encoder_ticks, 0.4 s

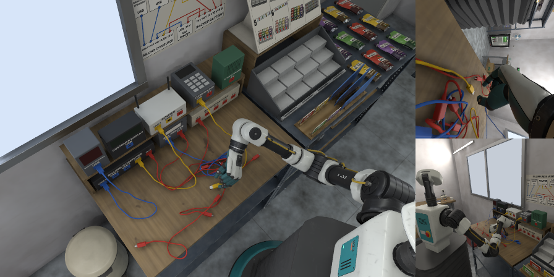R joints 19 30 103 88 -98 -120, 468 -200 881, 53 46 -71, -66 75 0, 15, tips 15 26 124, 15 68 126, 6 43 74, -10 40 66, -21 39 60. Torso joints 332. Base. Camera 398 256 1967, 14 -49 -86, -94 -35 5
2267,2390,3225,3049,928,678,15,15,26,124,15,68,126,6,43,74,-10,40,66,-21,39,60,332,0,0,2048

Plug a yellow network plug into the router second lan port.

2264,2382,3215,3039,928,665,15,15,26,124,15,68,126,6,43,74,-10,40,65,-21,39,60,332,0,0,2048
